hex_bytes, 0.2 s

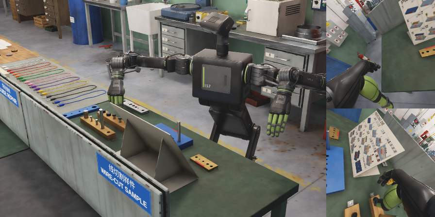R -233 770 1766, 1 100 -1, -8 -1 -100, 40, tips 15 19 124, 24 74 126, 6 74 125, -10 40 66, -21 39 59. L 438 729 1424, 0 100 0, 48 0 87, 96, tips 15 12 123, 21 -106 124, 4 -106 125, -13 -107 122, -28 -104 102. Base. Camera 939, -1 41 91, 100 3 0

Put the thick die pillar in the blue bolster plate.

5BE7397FA7FC80F7BE94A8008008008008008008008008008008008008008008008048027FE800800800000800800800800800800800800800800800800800800800800800800
